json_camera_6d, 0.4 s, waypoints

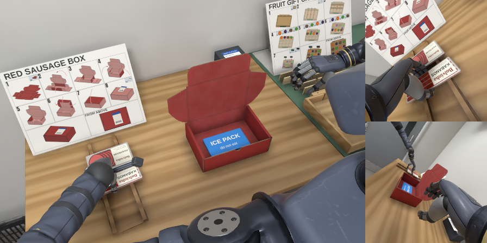R 399 -109 960, -46 66 60, -87 -20 -44, 50, tips 15 14 124, 21 79 125, 4 80 125, -13 80 122, -27 82 109. L -223 191 923, 5 67 74, 40 66 -63, 50, tips 16 -16 124, 21 -81 125, 4 -81 125, -13 -81 121, -28 -78 109. Base. Camera 832, -4 -67 -74
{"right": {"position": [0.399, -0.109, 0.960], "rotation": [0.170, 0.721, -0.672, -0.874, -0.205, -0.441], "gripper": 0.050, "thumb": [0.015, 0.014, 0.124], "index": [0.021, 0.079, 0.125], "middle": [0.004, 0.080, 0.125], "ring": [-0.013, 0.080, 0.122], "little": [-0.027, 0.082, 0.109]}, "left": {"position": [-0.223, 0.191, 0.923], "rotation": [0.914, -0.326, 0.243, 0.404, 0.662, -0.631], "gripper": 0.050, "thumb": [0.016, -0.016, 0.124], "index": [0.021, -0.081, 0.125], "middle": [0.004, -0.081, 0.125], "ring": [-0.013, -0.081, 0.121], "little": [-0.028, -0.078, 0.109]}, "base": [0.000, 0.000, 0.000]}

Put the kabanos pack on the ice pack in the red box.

{"right": {"position": [0.399, -0.109, 0.960], "rotation": [0.170, 0.721, -0.672, -0.874, -0.205, -0.441], "gripper": 0.050, "thumb": [0.015, 0.014, 0.124], "index": [0.021, 0.079, 0.125], "middle": [0.004, 0.080, 0.125], "ring": [-0.013, 0.079, 0.122], "little": [-0.027, 0.081, 0.109]}, "left": {"position": [-0.221, 0.179, 0.911], "rotation": [0.913, -0.327, 0.243, 0.404, 0.661, -0.632], "gripper": 0.035, "thumb": [0.016, -0.038, 0.120], "index": [0.020, -0.066, 0.123], "middle": [0.004, -0.073, 0.124], "ring": [-0.012, -0.077, 0.121], "little": [-0.028, -0.077, 0.109]}, "base": [0.000, 0.000, 0.000]}
